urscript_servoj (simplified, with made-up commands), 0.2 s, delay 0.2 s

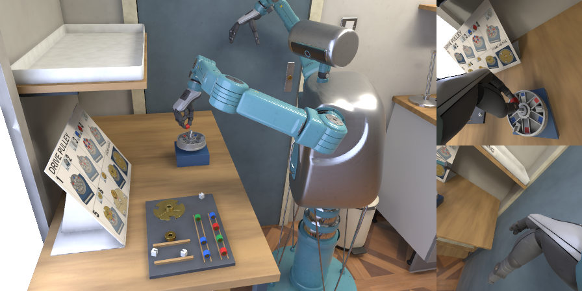R joints 157 68 -93 101 -80 103 -146, 418 -367 383, 0 0 -100, 100 0 0, 96, tips 15 -12 123, 21 106 124, 4 106 125. L joints 121 9 -100 77 87 -101 116, 562 60 153, -11 -13 -99, -61 -77 17, 2, tips 16 -34 124, 16 -58 125, 7 -45 62. Torso joints 244. Base. Camera 215 1153 694, 17 -86 -48, -98 -21 2
right: servoj([2.7368, 1.1807, -1.6192, 1.7597, -1.3930, 1.8064, -2.5450])
right: rq_move(0)
right: set_thumb([0.015, -0.012, 0.123])
right: set_index([0.021, 0.106, 0.124])
right: set_middle([0.004, 0.106, 0.125])
left: servoj([2.1057, 0.1555, -1.7468, 1.3487, 1.5156, -1.7591, 2.0253])
left: rq_move(249)
left: set_thumb([0.016, -0.034, 0.124])
left: set_index([0.016, -0.058, 0.125])
left: set_middle([0.007, -0.045, 0.062])
set_torso([0.244])
set_base([0.000, 0.000, 0.0000])

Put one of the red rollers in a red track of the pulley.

right: servoj([2.7364, 1.1819, -1.6192, 1.7600, -1.3924, 1.8055, -2.5453])
left: servoj([2.0389, 0.0841, -1.7666, 1.2755, 1.4773, -1.7228, 2.0601])
left: rq_move(255)
left: set_thumb([0.017, -0.046, 0.120])
left: set_index([0.018, -0.047, 0.121])
set_base([0.000, 0.000, 0.0002])
